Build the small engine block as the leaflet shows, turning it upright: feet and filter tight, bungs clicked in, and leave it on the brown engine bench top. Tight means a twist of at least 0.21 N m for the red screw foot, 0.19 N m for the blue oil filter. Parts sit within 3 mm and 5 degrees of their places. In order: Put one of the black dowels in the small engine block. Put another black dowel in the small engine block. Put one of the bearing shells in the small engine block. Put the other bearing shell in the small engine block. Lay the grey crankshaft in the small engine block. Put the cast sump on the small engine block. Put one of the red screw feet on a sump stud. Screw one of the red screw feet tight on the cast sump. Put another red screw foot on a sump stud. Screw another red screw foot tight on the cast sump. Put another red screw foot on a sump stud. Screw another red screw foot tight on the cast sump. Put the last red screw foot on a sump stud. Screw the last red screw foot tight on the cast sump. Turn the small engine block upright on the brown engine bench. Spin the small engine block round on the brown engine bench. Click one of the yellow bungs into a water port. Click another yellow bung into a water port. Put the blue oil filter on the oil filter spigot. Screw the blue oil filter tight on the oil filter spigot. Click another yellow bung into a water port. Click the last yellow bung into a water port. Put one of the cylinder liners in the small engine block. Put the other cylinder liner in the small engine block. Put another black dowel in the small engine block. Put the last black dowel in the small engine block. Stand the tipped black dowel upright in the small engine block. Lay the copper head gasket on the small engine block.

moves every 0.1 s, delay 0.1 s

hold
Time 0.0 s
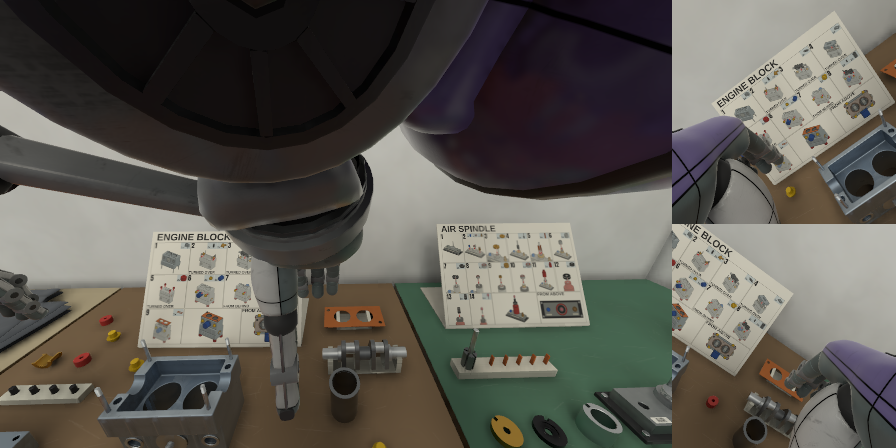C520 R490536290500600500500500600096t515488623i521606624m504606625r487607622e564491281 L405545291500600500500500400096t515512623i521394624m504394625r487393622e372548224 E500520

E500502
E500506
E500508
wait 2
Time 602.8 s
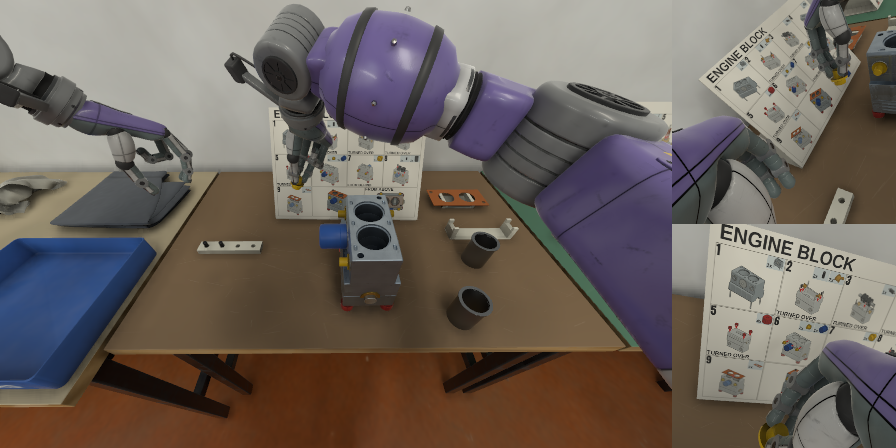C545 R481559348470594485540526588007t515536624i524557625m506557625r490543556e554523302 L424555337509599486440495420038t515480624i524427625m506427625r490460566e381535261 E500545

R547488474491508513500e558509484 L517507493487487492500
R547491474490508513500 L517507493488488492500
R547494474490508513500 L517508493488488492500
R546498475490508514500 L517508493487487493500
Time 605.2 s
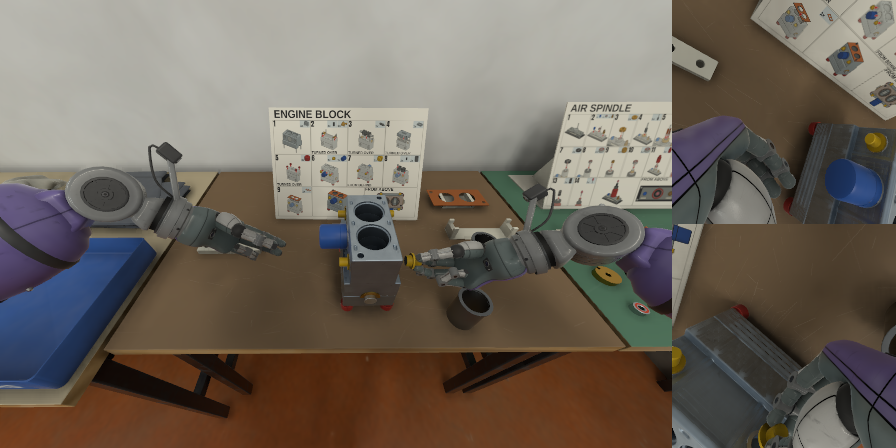C545 R535578309400499500499598517007t515535624i524557625m507557625r490543556e622540241 L472574314594521474504416446038t515480624i524427625m506427625r490460566e379545254 E500545

R500500500 L518508490488487493500
L519508490487487492500
L522508489488488493500
L530507491490490494500
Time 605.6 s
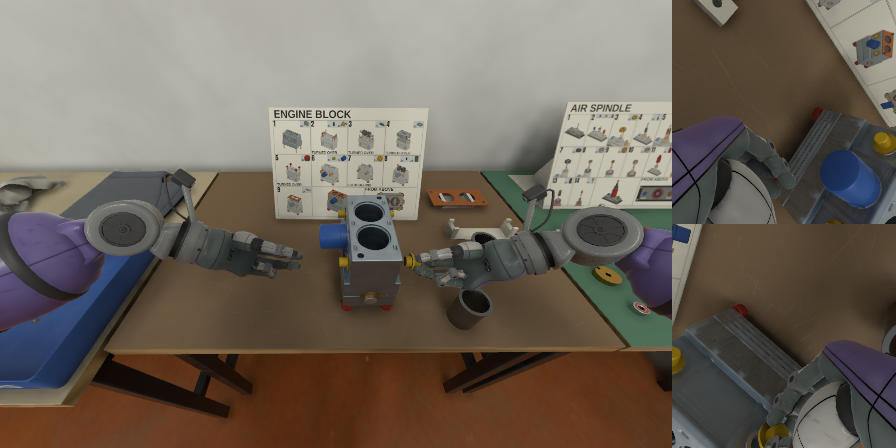C545 R535578309400499500499598517007t515535624i524557625m507557625r490543556e622540241 L480576310599507490503407463038t515480624i524427625m506427625r490460566e379547252 E500545

L538505494493493496500
L536502497496496498500
L529500499498498499500e515511520
L518500501
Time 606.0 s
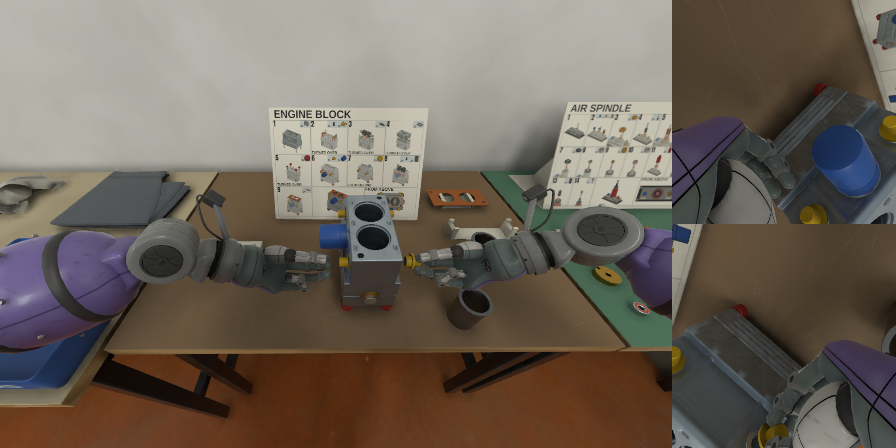C545 R535578309400499500499598517007t515535624i524557625m507557625r490543556e621540241 L495578308600500500500403474038t515480624i524427625m506427625r490460566e385555260 E500545

L511500500
L505500500
hold
hold
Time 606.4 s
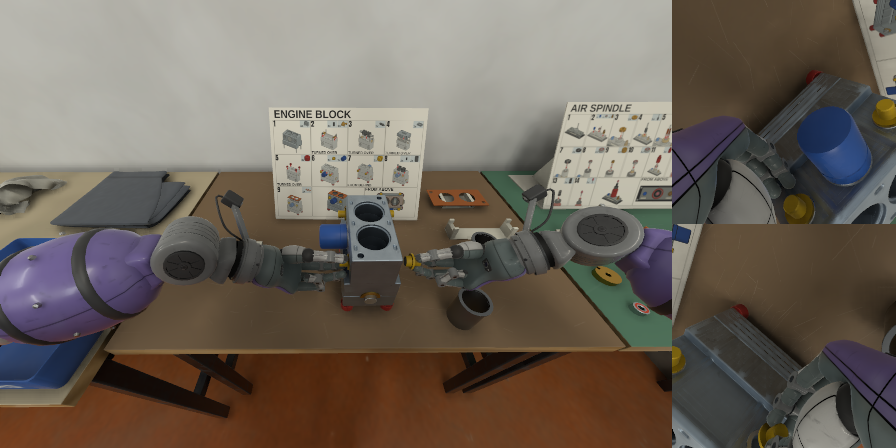C545 R535578309400499500499598517007t515535624i524557625m507557625r490543556e622540241 L499578308600500501500403474038t515480624i524427625m506427625r490460566e387556263 E500545

hold
Lm500499501
hold
hold
L501500499
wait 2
L501501500
R498500501500499500500
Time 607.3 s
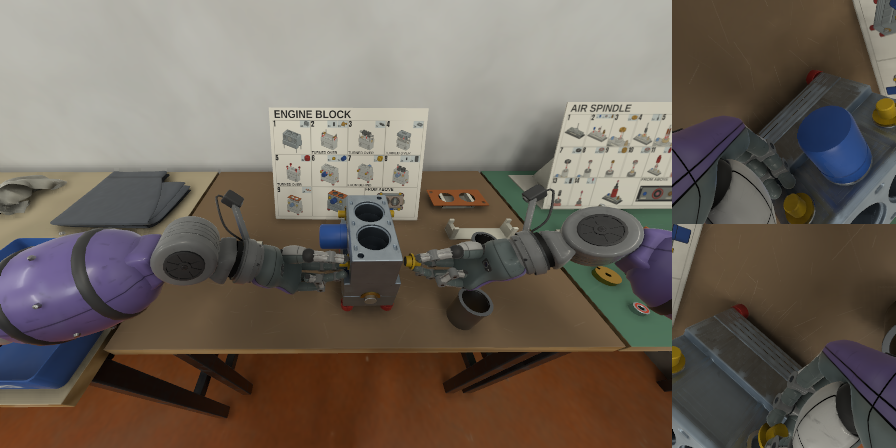C545 R535578309400499500499598517007t515535624i524557625m507557625r490543556e622540241 L500578308600500501500403474037t515480624i524427625m506427625r490460566e387556263 E500545

R493501502500496500500 L503501500m500498500
R491501502500496500500 L504501500
R491501501 L504501500m500497501
R492500500 L506500500m500495501
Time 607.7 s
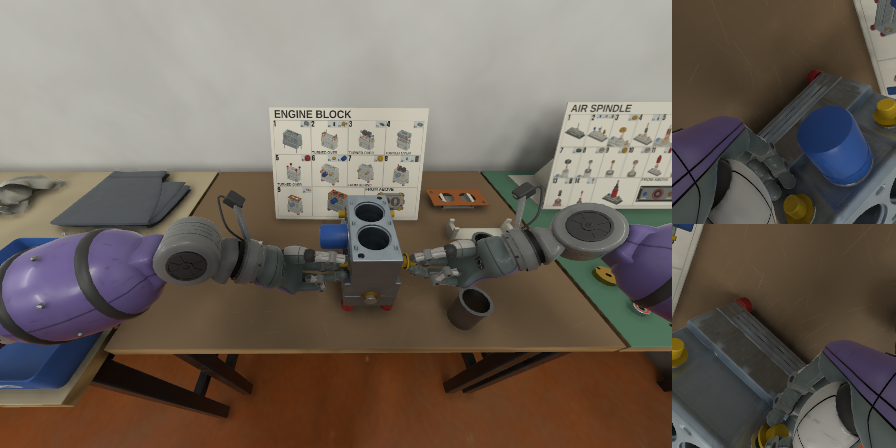C545 R532578310400500496499598517007t515535624i524557625m507557625r490543556e621542244 L500579308600500501501403474036t515480624i524427625m506429624r490460566e388556263 E500545

R491500499 L508500500m500495502
R490500500t502517494m499490495 L509500500m500493502
R489499500t502519493i498492497 L509500500
R488499499t502521492i498491497m499489495 L510500500m500490504
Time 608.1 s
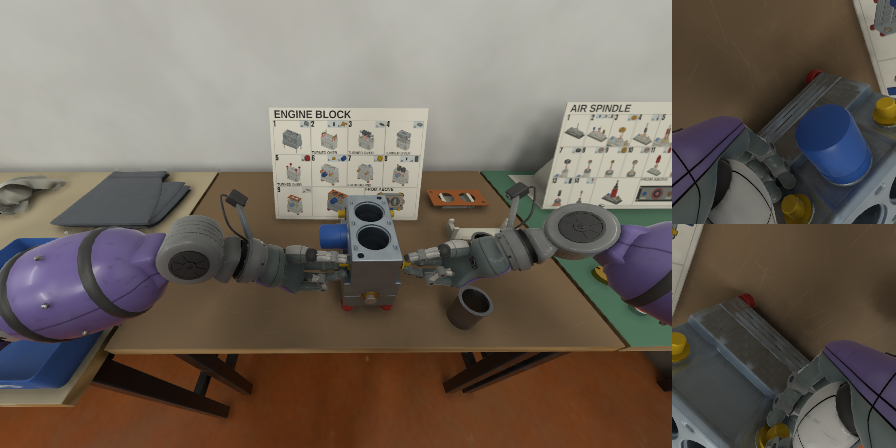C545 R530579310400500496499598517007t515535624i524557625m507557625r490543556e620543245 L501579308600502501502403474035t515480624i524427625m506432623r490460566e388557264 E500545

R486499499t502522492 L512500499m500489504
R489500500 L512500499m501488504
R489500499500499501500 Lm501486505
R491500499 L510500499m501485505
R496499499 L507500500m501484505
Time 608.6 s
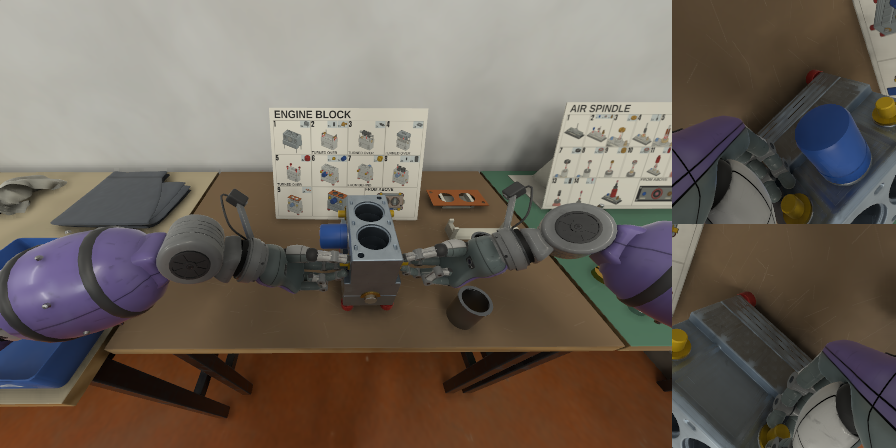C545 R529579310400501497500598518007t515534624i524555624m507556624r490543556e620544246 L501579308600502501502403474035t515479624i524427625m506432623r490460566e388557264 E500545

R498500500 L506500500m500484505
R498500500 L506501500m500484505
Lm500483504
L506502500
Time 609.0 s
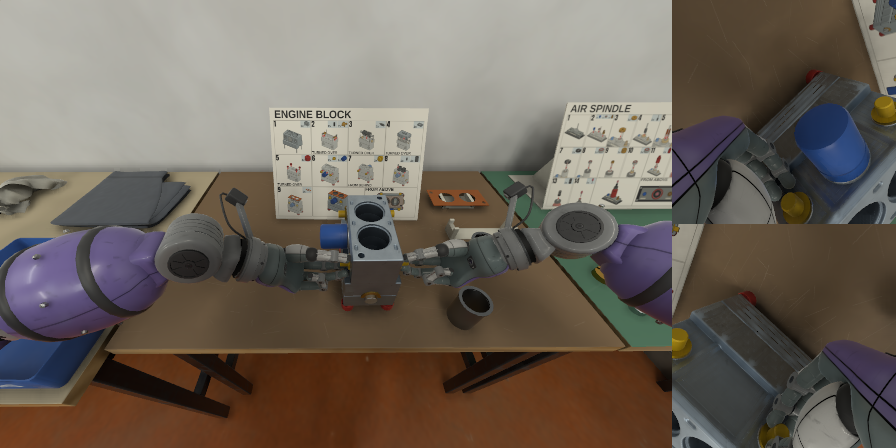C545 R530578310400500496499598518007t515534624i524556625m507557625r490543556e620543245 L501578308600502501502403474036t515480624i524427625m506429626r490460566e388556264 E500545

Lm501483503
Rt501511496i499495498m499494497 Lm501482503
Rt499500500i500499500m500499500
Rt500499500i500501500m500501500 Lm501481503
Rt500499500i500502500m500502500
Rt500499500i500503500m500503500
Rt500498500i500504500m500504500 Lm501480502
Rt500491500i501512501m500511500r500499504
Rt500489500i501518501m500516500r500499505
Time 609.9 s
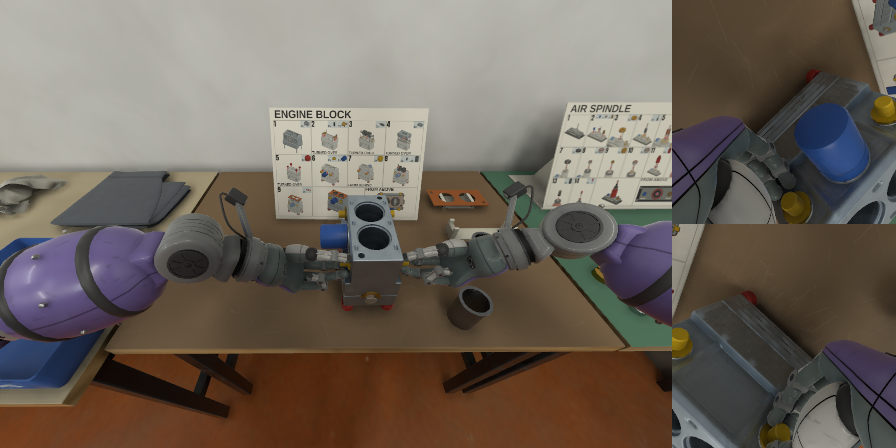C545 R529578310400500496499598518015t515530624i524559624m506561624r490543556e620544245 L501578308600501501502403474037t515480624i524427625m506429625r490460566e389556264 E500545

Rt500492500i501519501m500516500r500499505 Lm500480502
Ri499509501m500507501r500499505 Lm500479502
Ri499500500r500499505
Ri499496500r500499504
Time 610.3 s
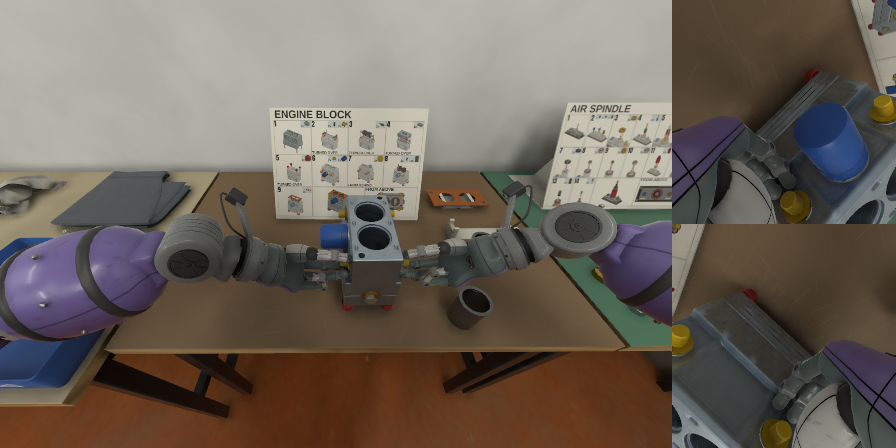C545 R529578310400500496499598518037t515522624i524576625m506571624r490541563e620544246 L501578308600501501502403474037t515480624i524427625m506428625r490460566e389556264 E500545

R503501500m500504502 L504504500
R507501500i500498500 L500504500m501479503
R514501501 L494504500
R521501501m500499500 L486503501
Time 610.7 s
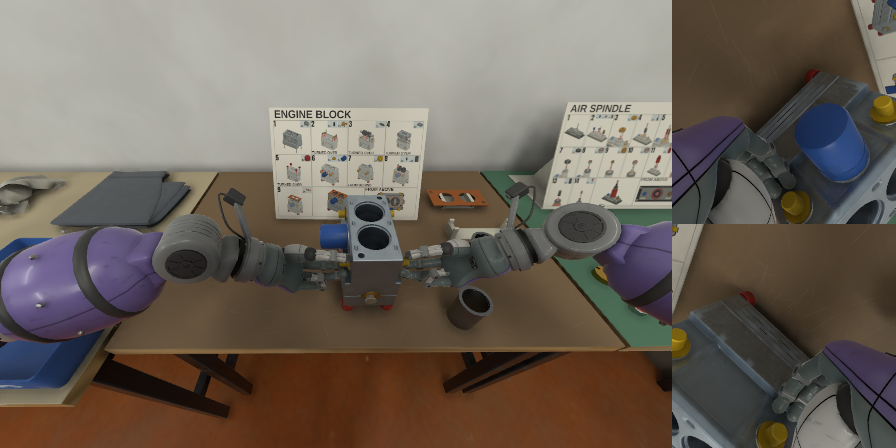C545 R531578310400500496499598518037t514522624i524572625m506575626r490541565e620543245 L500578308600501501501403474039t515480624i524427625m507425625r490460566e388556264 E500545

R521500501m500498499 L484503501m500483502
R515500501m500497499 L485502500m499489501
R509500501r500500501 L491500500m499511499
R504500500 Lm500517498
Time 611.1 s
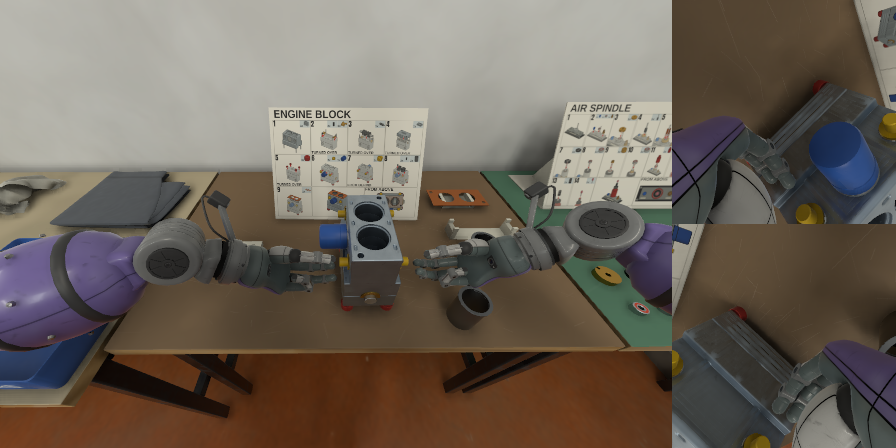C545 R538578310400500496499598518036t514522624i524572625m506572625r490541565e621541241 L494579308600500501500403474047t515480624i524427625m506408628r490460566e384554259 E500545

Lm500516498
hold
hold
R503500501501499498500t501494500i500506500m500506500 L493500500501500500500
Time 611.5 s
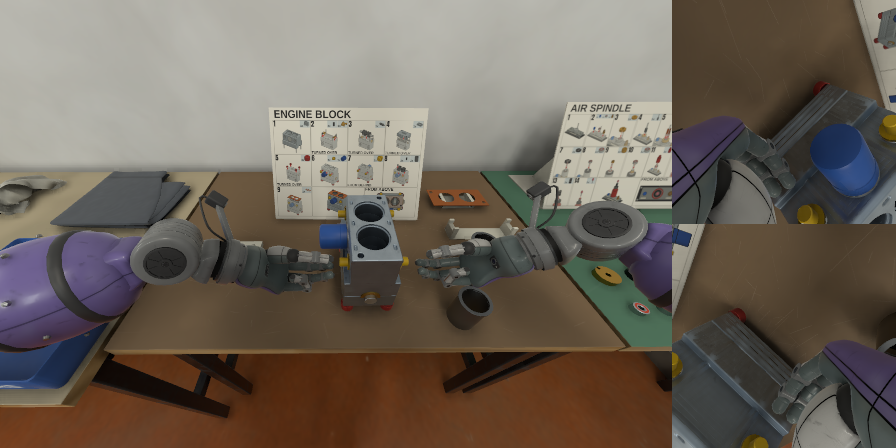C545 R539578310400500496499598518035t514522624i524572625m506572625r490541566e621540241 L493578308600500501500403474038t515480624i524427625m506426626r490460566e384553258 E500545

R506500503502498494500t501488500i500512500m500512500 L484500501502501501500m500501499
R510500506503497490500t500484500i500516500m500516500 L475497504505505503500
R514500509504496486500t500485500i500514500m500514500 L471494507508509505500
R517499511506496483500 L473492509511512506500
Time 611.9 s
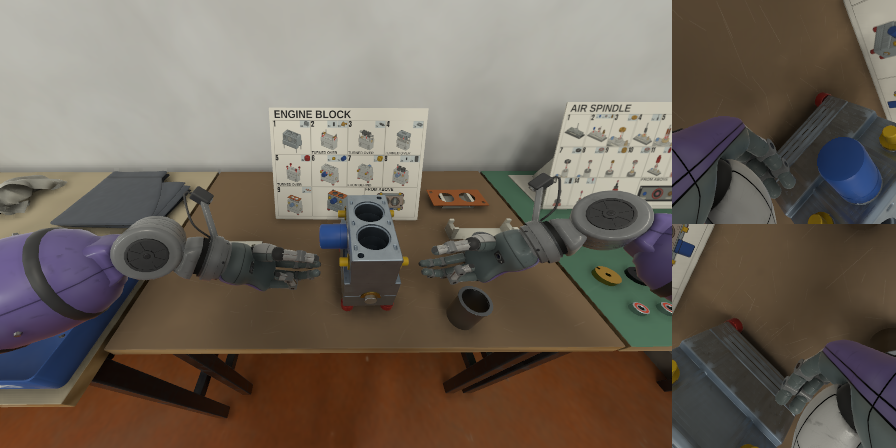C545 R542579311401510493509597521061t515509624i524585625m506585625r490541566e621540242 L486578309600503496502405469038t515480624i524427625m506427625r490460566e381551255 E500545

R518499512506495482500 L477492510512512507500
R518499511506495482500 L481492510512512507500
R517499511506495483500 L482492510512513507500
R517499511506495483500 L482492510512513507500
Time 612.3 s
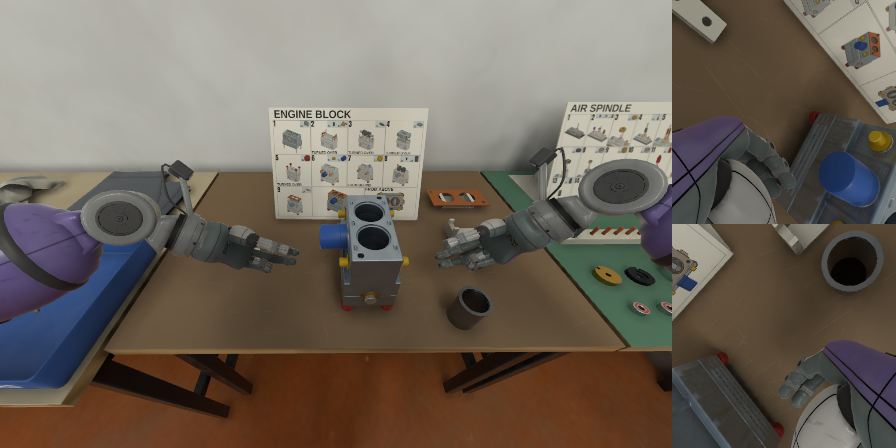C545 R550579316408536488531590531074t515502624i524591625m506591625r490541566e621539245 L476575312597515480504412453038t515480624i524427625m506427625r490460566e379547253 E500545

R517500511506494482500 L482491510513513508500
R517500510506495482500e497496511 L483491509513513508500e500492505
R517500510506495482500 L483492509512512507500
R516499510506495482500 L482492509512512507500
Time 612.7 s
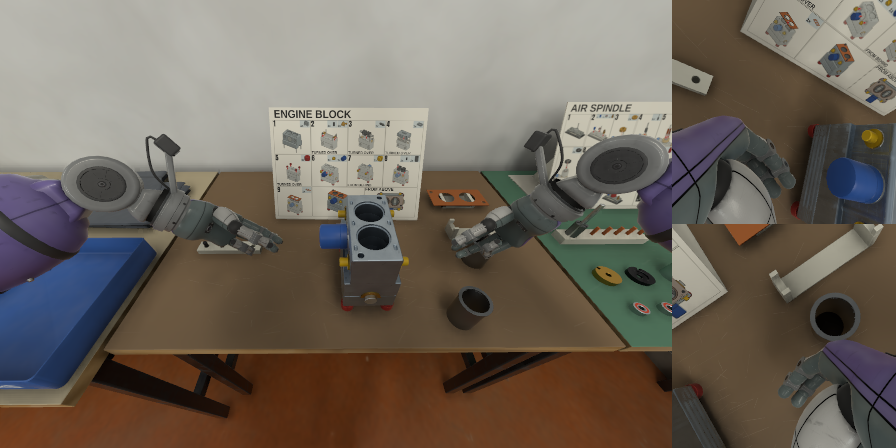C545 R559580321424563485552574543074t515502624i524591625m506591625r490541566e619538251 L467571316588532465502424435038t515480624i524427625m506427625r490460566e379543256 E500545

R516500510506495482500 L482492509512512507500
R516501510506495482500 L483491509513513507500
R516501510506495483500 L483491509513513507500
R516500510506495483500 L483491509512512508500
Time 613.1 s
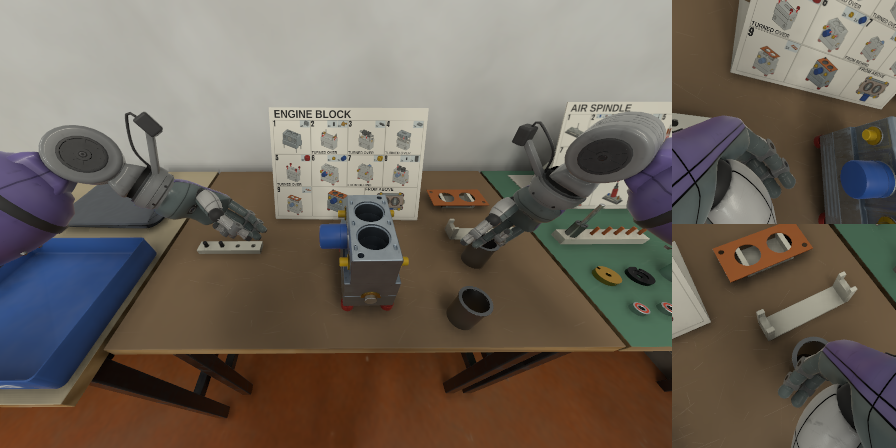C545 R566581325441580486564557551074t515502624i524591625m506591625r490541566e618538254 L460569319578546458497436423038t515480624i524427625m506427625r490460566e380542257 E500545

R516500510506495482500 L483492509512512508500
R515501510506495482500 L483492508512512507500
R515501510506494482500 L483492508512512507500
R516501509506495482500 L483491508512512507500
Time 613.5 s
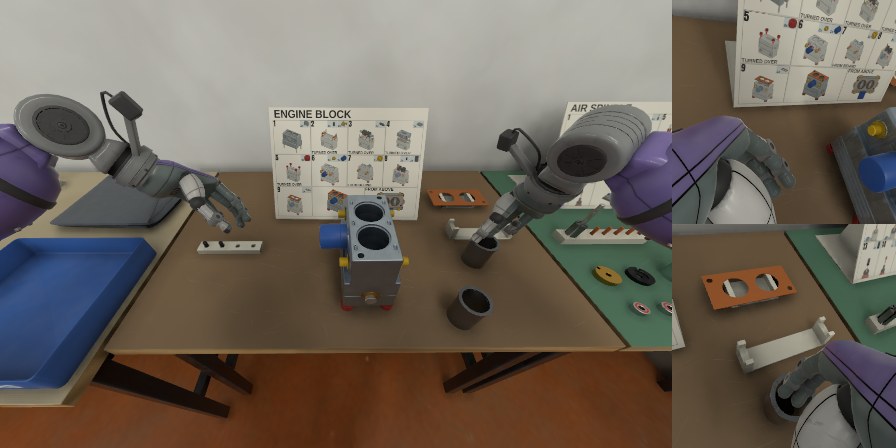C545 R574581329465593490572534561074t515502624i524591625m506591625r490541566e617538257 L452566323564562455489450414038t515480624i524427625m506427625r490460566e381541259 E500545

R516502509506495482500 L483491508513513507500
R515502509506495483500 L483492508513513507500
R514502509505495484500 L483492508512513508500
R511501506504497488500 L483492507512512508500
